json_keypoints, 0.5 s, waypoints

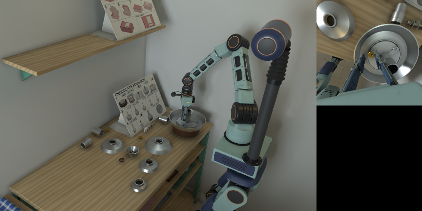R 420 -164 903, 1 0 -100, 57 -82 1, 33. Base. Camera -223 1291 1897, 43 -75 -50, -85 -53 6
{"arm": {"points": [419.0, -163.8, 1022.7, 404.8, -142.3, 902.5, 435.0, -185.6, 902.8]}, "base": [0.0, 0.0, 0.000]}

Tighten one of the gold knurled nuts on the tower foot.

{"arm": {"points": [419.3, -172.4, 1015.6, 393.5, -176.8, 895.6, 445.6, -168.0, 895.7]}, "base": [-0.2, 0.0, 0.000]}
